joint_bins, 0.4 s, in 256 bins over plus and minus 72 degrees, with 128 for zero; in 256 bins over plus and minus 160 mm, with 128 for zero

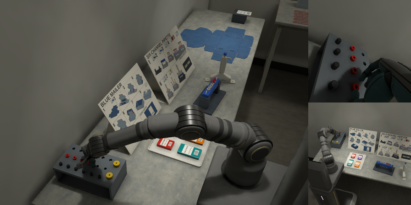R joints -38 54 -21 72 -24 39 77, 612 166 97, 0 0 -100, 84 -54 0, 12, tips 14 22 90, 14 57 92, 5 36 62. Torso joints 572. Base. Camera 104 736 991, 30 -72 -63, -92 -40 2

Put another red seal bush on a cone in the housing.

128 129 128 128 128 127 129 15 128 132 129 128 124 128 128 128 128 128 128 128 128
